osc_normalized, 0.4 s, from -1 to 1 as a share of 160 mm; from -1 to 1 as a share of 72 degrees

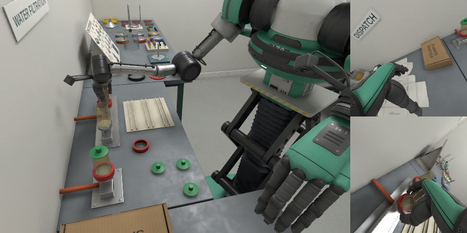R 515 -442 94, -9 -1 -100, -12 -99 2, 57, tips 14 11 124, 21 83 125, 3 84 126, -12 78 122, -28 80 109. L 440 270 287, 1 0 -100, -100 0 -1, 96, tips 15 12 123, 21 -106 124, 4 -106 125, -13 -107 122, -28 -104 102. Camera 714 330 585, -48 -64 -60, -82 57 3

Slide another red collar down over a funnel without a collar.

[-0.014, 0.018, -0.002, -0.008, -0.003, 0.609, -0.40, 0.007, -0.030, 0.000, 0.000, 0.018, 0.000, 0.005, 0.024, -0.006, 0.000, 0.054, 0.000, 0.000, 0.055, 0.000, 0.002, 0.001, 0.000, 0.000, 0.000, 0.000, -1.00, 0.000, 0.000, 0.000, 0.000, 0.000, 0.000, 0.000, 0.000, 0.000, 0.000, 0.000, 0.000, 0.000, 0.000, 0.000]
